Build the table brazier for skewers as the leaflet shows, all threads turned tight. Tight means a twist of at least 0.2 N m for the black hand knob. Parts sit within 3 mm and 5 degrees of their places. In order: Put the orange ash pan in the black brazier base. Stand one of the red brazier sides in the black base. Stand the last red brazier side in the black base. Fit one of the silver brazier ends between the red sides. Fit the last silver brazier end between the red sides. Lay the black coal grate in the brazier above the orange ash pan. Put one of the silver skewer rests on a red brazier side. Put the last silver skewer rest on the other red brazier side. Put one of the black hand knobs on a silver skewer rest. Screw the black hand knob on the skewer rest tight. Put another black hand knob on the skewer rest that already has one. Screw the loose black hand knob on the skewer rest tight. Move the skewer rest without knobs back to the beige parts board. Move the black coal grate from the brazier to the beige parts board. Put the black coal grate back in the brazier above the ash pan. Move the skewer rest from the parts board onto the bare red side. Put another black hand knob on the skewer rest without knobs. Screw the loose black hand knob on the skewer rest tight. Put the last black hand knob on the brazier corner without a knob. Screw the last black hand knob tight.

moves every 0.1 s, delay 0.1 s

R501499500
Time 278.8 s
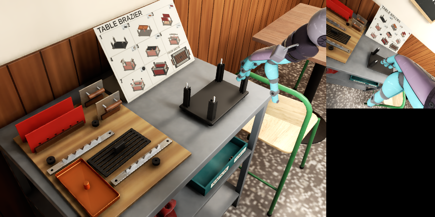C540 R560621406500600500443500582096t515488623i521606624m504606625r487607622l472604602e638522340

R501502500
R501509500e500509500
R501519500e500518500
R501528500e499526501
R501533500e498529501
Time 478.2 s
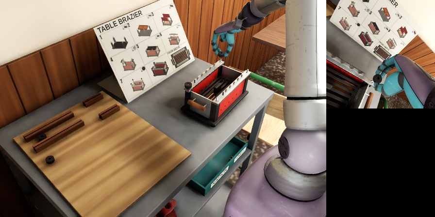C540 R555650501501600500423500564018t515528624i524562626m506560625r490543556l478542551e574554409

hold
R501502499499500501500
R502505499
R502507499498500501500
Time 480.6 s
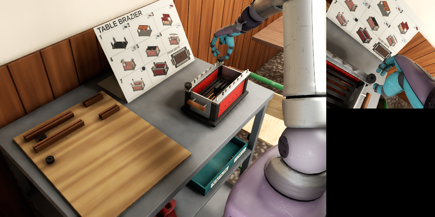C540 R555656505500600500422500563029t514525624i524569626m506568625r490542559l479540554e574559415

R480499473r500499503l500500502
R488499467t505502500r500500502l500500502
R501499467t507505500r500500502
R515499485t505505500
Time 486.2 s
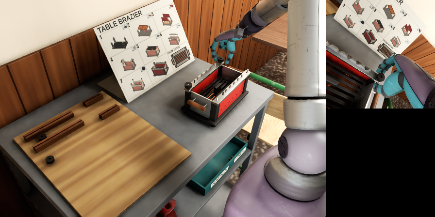C540 R557656501499600500422499562031t515525625i525572626m507570626r490540566l479539560e576557412

R495500523
R479500506
R474499490e486495493
R476499479
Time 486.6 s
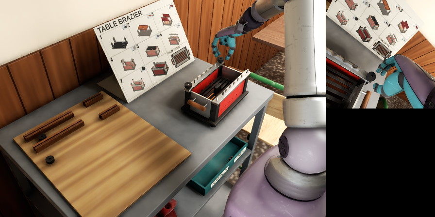C540 R555656505500600500422500563029t515525625i524568625m506569625r490540566l479539560e575559415

R478499473
R489500468
R502499467t506506499
R517499485
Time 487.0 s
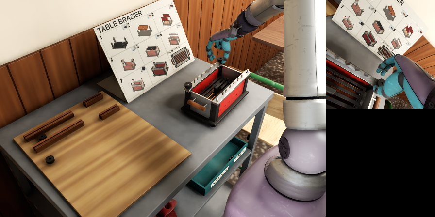C540 R551656498500600500422500563031t514523625i524568625m506569625r490540566l479539560e573556411

R525499507t501501500
R529500525
R533500532t499499500
R528500525
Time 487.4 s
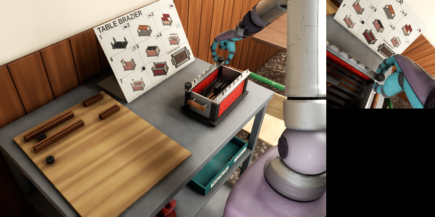C540 R558656501499600500422499562032t516525624i525573626m507570626r490540566l479539560e576557412

hold
Ri499495499
Ri500499500
hold
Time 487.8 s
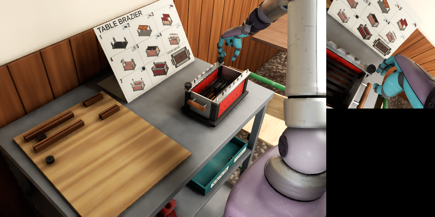C540 R562656505500600500422500563029t515525624i524568625m506569625r490540566l479539560e578559415

hold
R487499505
R474499509
R469499501
R472500488500501499500
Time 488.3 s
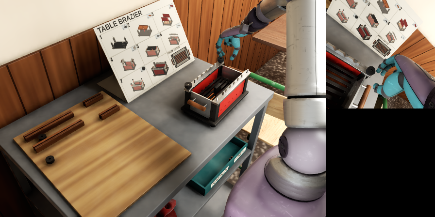C540 R558656506500600500422500563029t515525624i524568625m506568625r490540566l479539560e575560416

R476499478
R478499473
R487499468t505502501
R500499467t507506500
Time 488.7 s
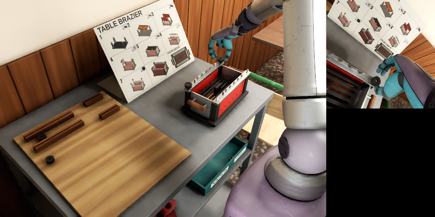C540 R552656501501600500423500564034t510519624i524568625m506568625r490540566l479539560e573556411

R516499485t505507500e505493492
R526499507t501502500
R530499525t499500500
R530500532500500500500
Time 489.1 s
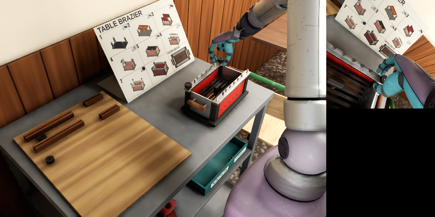C540 R554656496500600500423500563029t517526624i524568625m507571626r490540566l479539560e574554409

R514500530
R494500523
R479500507
R475500490
